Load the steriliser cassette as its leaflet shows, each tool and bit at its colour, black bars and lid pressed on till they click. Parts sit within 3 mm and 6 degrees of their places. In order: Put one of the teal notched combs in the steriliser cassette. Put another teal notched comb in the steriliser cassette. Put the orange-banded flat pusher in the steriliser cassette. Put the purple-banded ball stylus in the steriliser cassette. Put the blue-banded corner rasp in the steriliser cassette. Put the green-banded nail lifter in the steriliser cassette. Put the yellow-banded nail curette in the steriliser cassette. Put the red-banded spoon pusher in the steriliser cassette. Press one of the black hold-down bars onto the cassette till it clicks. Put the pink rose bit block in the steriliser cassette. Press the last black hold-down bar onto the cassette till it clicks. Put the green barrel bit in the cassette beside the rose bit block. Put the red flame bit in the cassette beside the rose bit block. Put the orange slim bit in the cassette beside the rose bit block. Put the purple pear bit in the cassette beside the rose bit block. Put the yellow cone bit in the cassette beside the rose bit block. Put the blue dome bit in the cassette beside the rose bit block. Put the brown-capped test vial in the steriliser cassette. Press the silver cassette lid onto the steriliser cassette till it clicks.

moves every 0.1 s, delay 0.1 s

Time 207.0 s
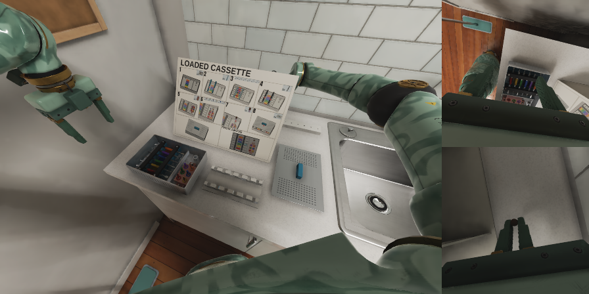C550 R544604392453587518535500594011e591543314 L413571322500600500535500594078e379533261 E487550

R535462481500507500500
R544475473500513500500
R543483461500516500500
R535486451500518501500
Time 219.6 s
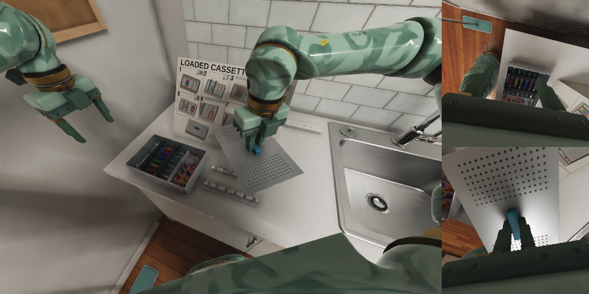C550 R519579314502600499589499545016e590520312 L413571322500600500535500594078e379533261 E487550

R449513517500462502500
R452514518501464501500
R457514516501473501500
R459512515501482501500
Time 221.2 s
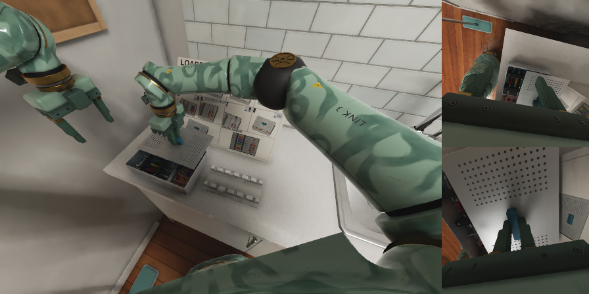C550 R459599337500600499537500593016e526533313 L413571322500600500535500594078e379533261 E487550

R493499481
R490498473
R489498470
R490499475500499500500
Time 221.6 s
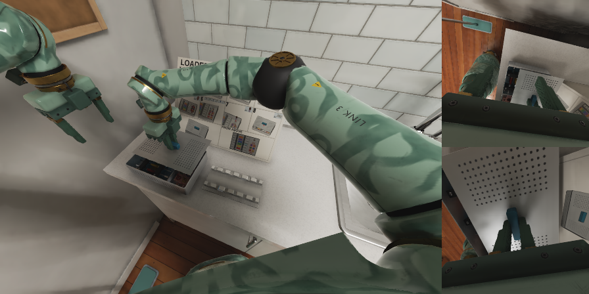C550 R456599330500600500537500593016e525532313 L413571322500600500535500594078e379533261 E487550

R493499483
R497499491
hold
hold
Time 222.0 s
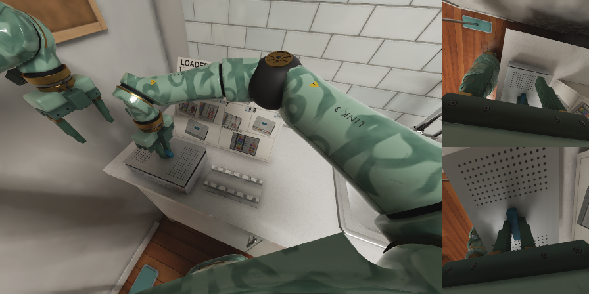C550 R453599323501600500536500593016e523532312 L413571322500600500535500594078e379533261 E487550

hold
hold
R501501499
R501503499
R501504500
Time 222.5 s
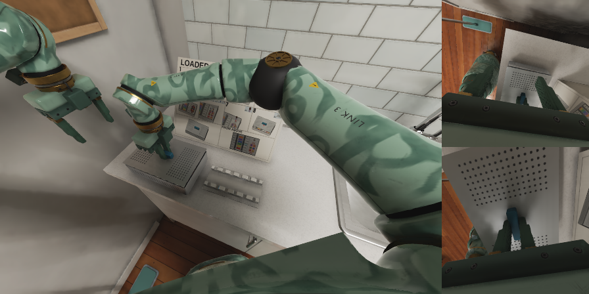C550 R453600322501600500536500593016e523532312 L413571322500600500535500594078e379533261 E487550

R500504500
R500504499
R500502499
hold
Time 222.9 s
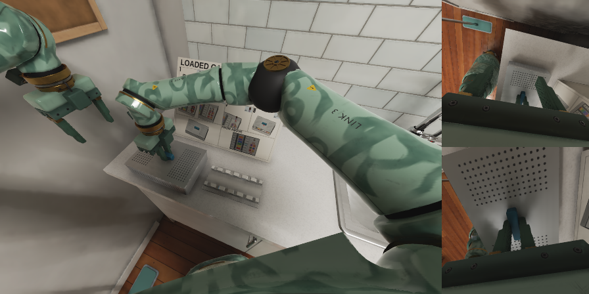C550 R453602323500600500536500593016e523533312 L413571322500600500535500594078e379533261 E487550

R500500499500500500500
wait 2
R501504499
R501509499
R500512499
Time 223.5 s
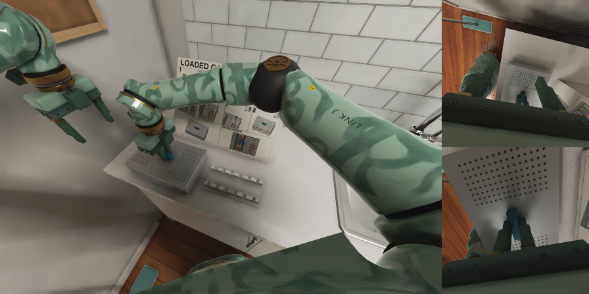C550 R453602323500600500536500593016e523533312 L413571322500600500535500594078e379533261 E487550

R500514499
R500514499
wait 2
R500513499
R500507499
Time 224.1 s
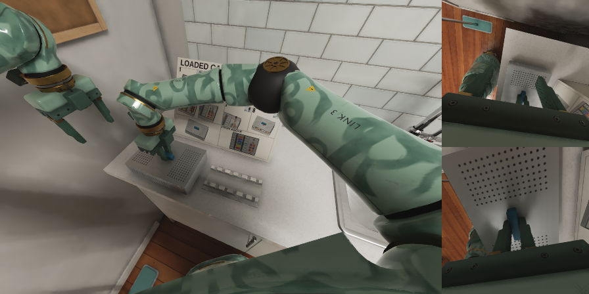C550 R453602323500600500536500593016e523534313 L412571322500600500535500594078e379533261 E487550

R500501499
R500499499
R500498499
hold
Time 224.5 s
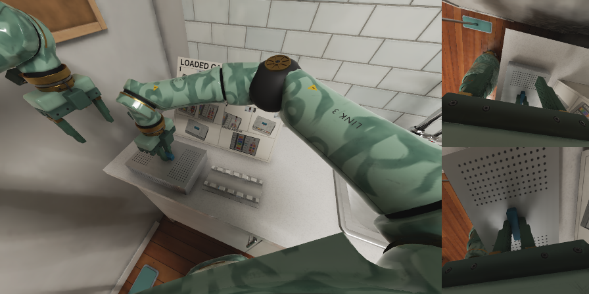C550 R453602322500600500536500593016e524533312 L413571322500600500535500594078e379533261 E487550

hold
R500498499500500500513
hold
hold
hold
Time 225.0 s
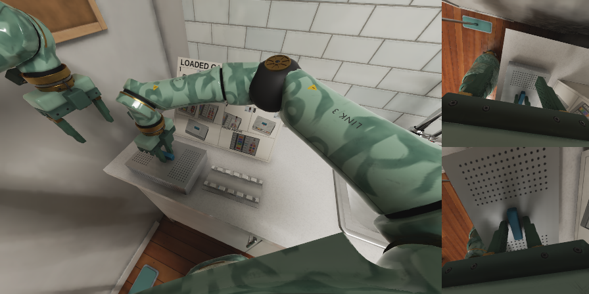C550 R453602322500600500536500593029e524533312 L413571322500600500535500594078e379533261 E487550

R501498500
R500490500
R501479499
R503467493
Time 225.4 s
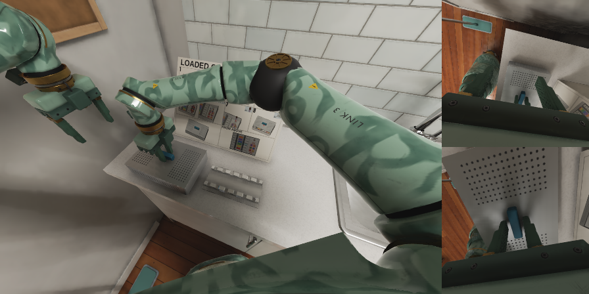C550 R453600322500600500536500593029e524532312 L413571322500600500535500594078e379533261 E487550

R506460487
R508458483
R508461483
R506470486
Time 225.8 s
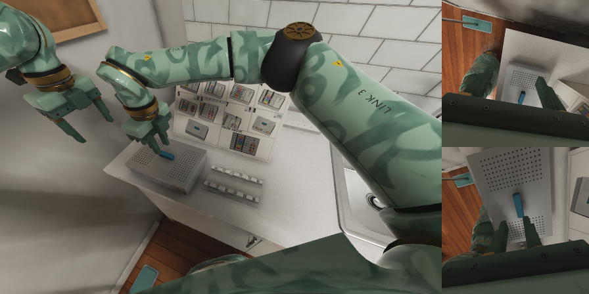C550 R455584318500600501536500593029e527522312 L413571322500600500535500594078e379533261 E487550

R504479490
R503489494
hold
hold
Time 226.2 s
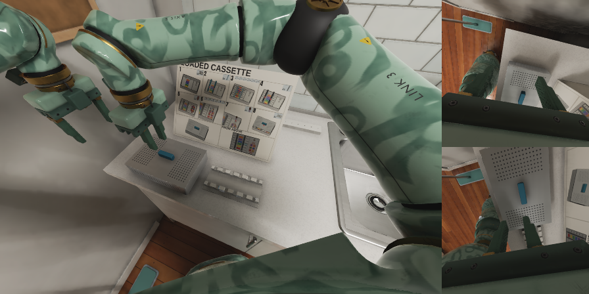C550 R457574314500600500536500593029e530515312 L413571322500600500535500594078e379533261 E487550

hold
hold
hold
hold
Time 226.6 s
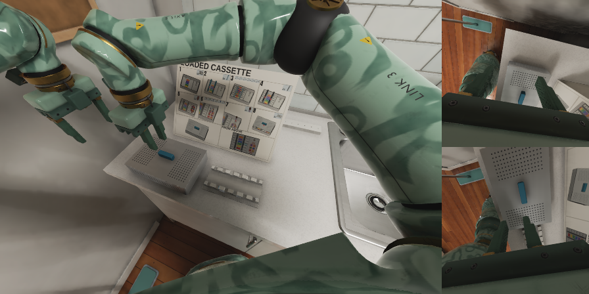C550 R457574313500600500536500593029e530515312 L413571322500600500535500594078e379533261 E487550

hold
hold
hold
hold
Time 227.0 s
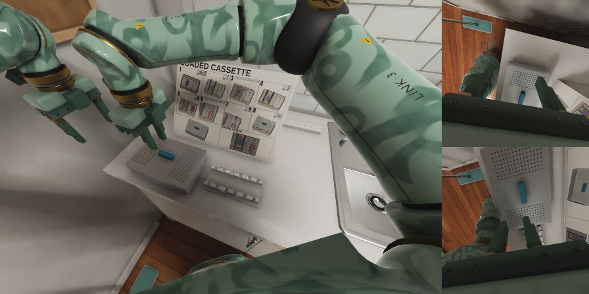C550 R457574313500600500536500593029e530515312 L413571322500600500535500594078e379533261 E487550

done
